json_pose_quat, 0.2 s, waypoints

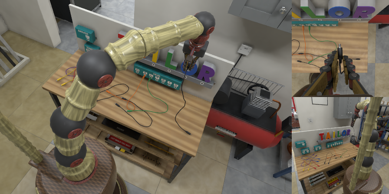R 588 -304 460, 20 0 -98, 4 -100 1, 11. Base. Camera -144 -344 1164, 55 17 -82, 41 -91 9
{"arm": {"position": [0.588, -0.304, 0.460], "rotation": [0.003, 0.994, 0.022, 0.103], "gripper": 0.011}, "base": [0.000, 0.000, 0.000]}

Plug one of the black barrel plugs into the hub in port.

{"arm": {"position": [0.595, -0.259, 0.418], "rotation": [0.000, 0.995, 0.009, 0.103], "gripper": 0.000}}
